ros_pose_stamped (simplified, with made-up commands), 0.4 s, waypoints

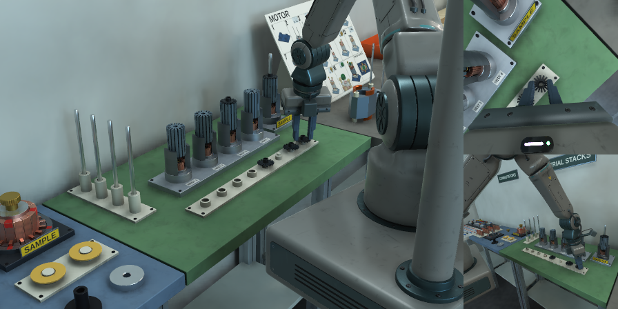R 531 -253 812, 15 -10 -98, -55 -84 0, 25. Camera -406 765 1407, 69 -58 -43, -65 -76 -1
pose: {position: {x: 0.5308, y: -0.2533, z: 0.8124}, orientation: {x: 0.955, y: -0.284, z: 0.085, w: 0.026}}
gripper: {position: 0.0255}

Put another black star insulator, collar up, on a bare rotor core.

pose: {position: {x: 0.5311, y: -0.2535, z: 0.8226}, orientation: {x: 0.955, y: -0.283, z: 0.084, w: 0.026}}
gripper: {position: 0.0091}
